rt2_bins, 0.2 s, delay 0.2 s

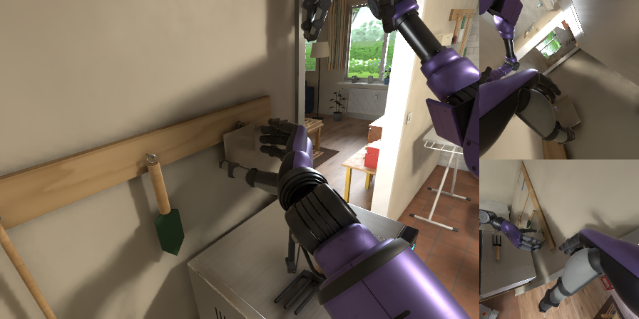R 509 -241 503, 0 0 -100, 100 0 0, 168, tips 26 -19 216, 37 182 218, 7 183 219, -22 184 213, -49 181 180. L 804 -101 217, 71 -70 0, 70 71 0, 125, tips 26 -6 218, 37 -158 220, 7 -157 219, -22 -158 213, -48 -161 189. Camera 792 539 501, 5 -91 -42, -100 -2 -9

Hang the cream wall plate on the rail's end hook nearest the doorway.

0 128 128 128 128 128 128 0 128 128 128 128 128 128 128 128 128 128 128 128 128 128 128 126 130 128 128 128 128 65 128 128 128 128 128 128 128 128 128 128 128 128 128 128 128
